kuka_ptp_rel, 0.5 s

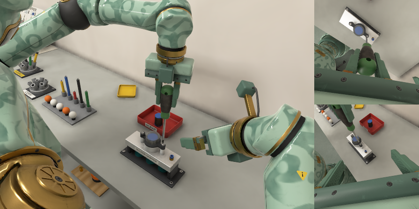R joints 50 75 -19 119 -89 88 -57, 431 -260 269, 25 71 -66, 94 -33 0, 110. L joints 126 -9 -95 67 -99 113 72, 442 -109 283, 0 0 -100, 56 -83 0, 32. Torso joints 300. Base. Camera 80 -455 614, 57 60 -57, 75 -66 5

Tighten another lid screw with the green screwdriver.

R: PTP_REL {A1 0.39, A2 0.02, A3 0.10, A4 0.03, A5 0.04, A6 0.30, A7 0.11}
R: GRIP(110.0)
L: PTP_REL {A1 -1.89, A2 -0.57, A3 2.75, A4 -1.83, A5 -4.59, A6 3.34, A7 56.42}
L: GRIP(21.6)
SET_torso({t1 -2.0})
